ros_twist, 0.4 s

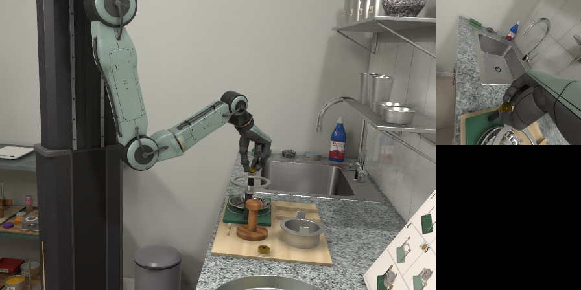R 128 512 1052, -2 0 -100, -2 100 0, 24, tips 19 35 149, 30 76 149, 8 78 150, -13 52 67. Base. Camera 1224 -585 1466, -74 63 -22, 64 77 5

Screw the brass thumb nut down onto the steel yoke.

twist: {linear: {x: 0.001, y: 0.002, z: 0.002}, angular: {x: -0.03, y: 0.00, z: -1.33}}
gripper: {position: 0.008}
thumb: {thumb_x: 0.000, thumb_y: 0.000, thumb_z: 0.000}
index: {index_x: 0.000, index_y: 0.000, index_z: 0.000}
middle: {middle_x: 0.000, middle_y: 0.000, middle_z: 0.000}
ring: {ring_x: 0.000, ring_y: 0.000, ring_z: 0.000}
cmd_vel: {linear: {x: 0.000, y: 0.000}, angular: {z: 0.000}}
